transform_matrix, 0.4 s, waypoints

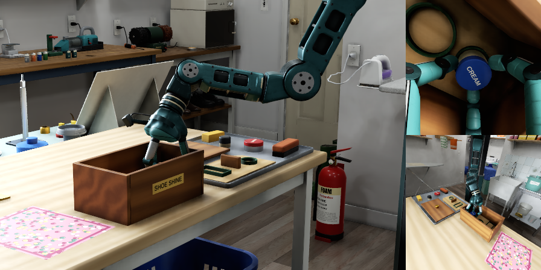R 542 96 51, 13 -6 -99, -45 -89 0, 45, tips 0 -31 152, 26 15 152, -27 15 152. Base. Camera 335 1629 512, 7 -97 -23, -100 -7 1
matrix: 0.882 -0.452 0.129 0.542 -0.448 -0.892 -0.063 0.096 0.144 -0.002 -0.990 0.051; gripper: 0.045; thumb: 0.000 -0.031 0.152; index: 0.026 0.015 0.152; middle: -0.027 0.015 0.152
base: 0.000 0.000 0.000

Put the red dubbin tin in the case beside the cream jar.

matrix: 0.886 -0.445 0.128 0.541 -0.440 -0.896 -0.062 0.096 0.142 -0.001 -0.990 0.051; gripper: 0.052; thumb: 0.000 -0.034 0.152; index: 0.030 0.017 0.152; middle: -0.030 0.018 0.152
